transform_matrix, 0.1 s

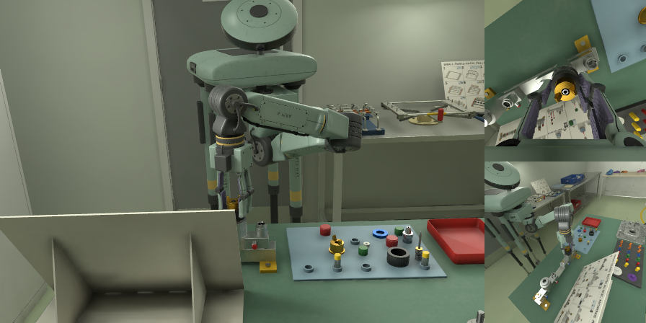R 640 -234 1003, 0 0 -100, 70 71 0, 47. Base. Camera 1548 -450 1425, -92 24 -32, 27 96 -5
matrix: -0.712 0.702 0.000 0.640 0.702 0.712 -0.004 -0.234 -0.002 -0.002 -1.000 1.003; gripper: 0.047
base: 0.000 0.000 0.000

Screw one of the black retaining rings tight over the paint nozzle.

matrix: -0.706 0.708 0.000 0.640 0.708 0.706 -0.004 -0.233 -0.002 -0.002 -1.000 1.003; gripper: 0.058
